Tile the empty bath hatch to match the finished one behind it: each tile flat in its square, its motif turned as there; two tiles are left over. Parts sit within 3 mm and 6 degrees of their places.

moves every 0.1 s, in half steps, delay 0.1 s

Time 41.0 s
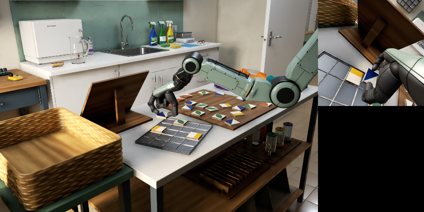C519 R502606529500600500416500555025t522526629i523587630m508554576r486551568e610572498

R448498408499492502500
R453504411499492502500
R456516416500492500500
R466526439500494500500
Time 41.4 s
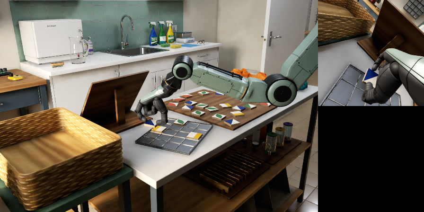C519 R490607508500600500413500549025t522526629i523587630m508554576r486551568e603568491

R484534469498496500500
R496528491
R500512500
R502502501
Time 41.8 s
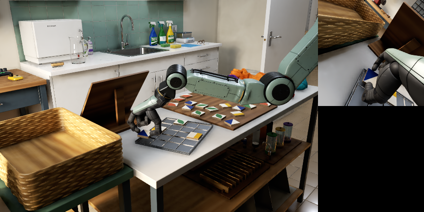C519 R485613500501600500411501546025t522526629i523587630m508554576r486551568e599566488

R502500500500500502500
hold
hold
R500508502
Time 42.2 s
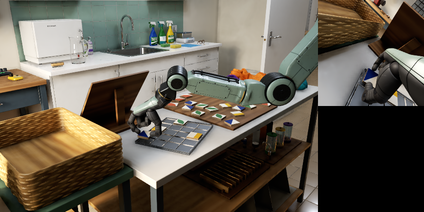C519 R486613499500600500411500546025t522526629i523587630m508554576r486551568e600566488

R500516502500502500500
R502516501
R500512500
R500510500
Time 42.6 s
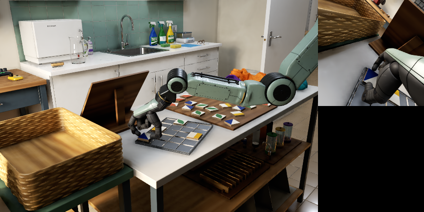C519 R486616500500600500412500547025t522526629i523587630m508554576r486551568e600567488

R500506502
R502504501
hold
hold
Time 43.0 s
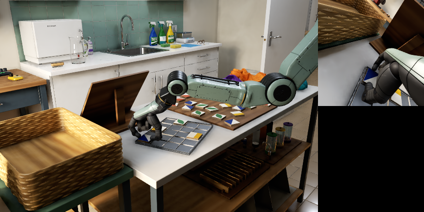C519 R486618500500600500412500547025t522526629i523587630m508554576r486551568e601567488

R500500500t500505499i500495499
Rt500502500i500498500
Rt500499500i500501500
R500498500
R500494500t500498500i500502500
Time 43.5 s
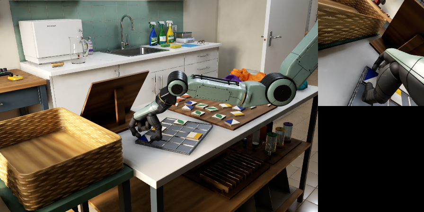C519 R486618500500600500412500547026t522525629i522587631m508554576r486551568e601567488

R500486500t500497500i500503500m500499504r500499503
R502470501t499497501i499503501m500499508r500499506
R504456509m500498509r500499506
R520454538m500500507r500499507
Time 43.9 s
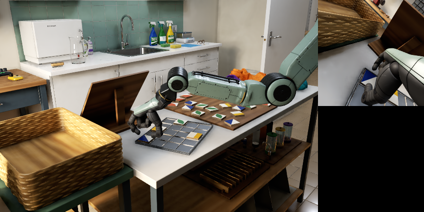C519 R486613500500600500412500547030t522522630i522590631m508552582r486550572e601567488

R538460569m500500506r500499506
R549476589500502498500r500499505
R553494594
R553500596
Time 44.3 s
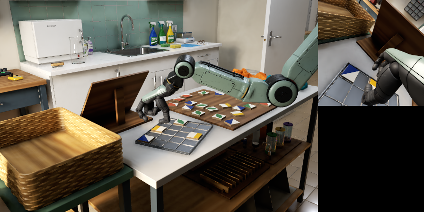C519 R495605516500600500412500548030t521522630i522590631m508552589r486549579e605569493

R553500594500500500500
R555500593
R555500595
R553500596
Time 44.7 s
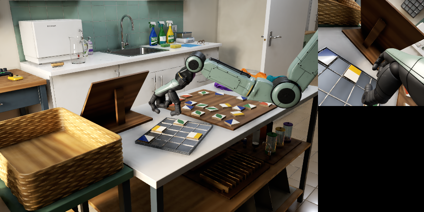C519 R507606537499600500412500547030t521522630i522590631m508552589r486549579e613573500

R551500594
R553502594
R553502594
R553500594
